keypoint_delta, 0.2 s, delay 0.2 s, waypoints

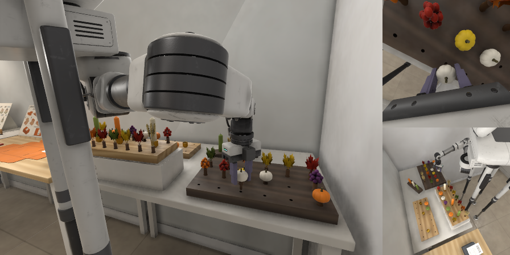R 143 303 552, 0 100 1, 93 -1 38, 41. Base. Camera 382, -1 23 97, 100 5 0

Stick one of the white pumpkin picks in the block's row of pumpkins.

R492433514506499500494500496 B499500500
